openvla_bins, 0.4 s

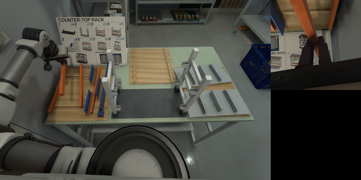R -390 -156 689, -11 17 98, -97 21 -14, 11. Base. Head 2 56. Camera 1454, 0 -56 -83

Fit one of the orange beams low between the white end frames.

165 95 71 126 113 105 0 128 128 128 128 128
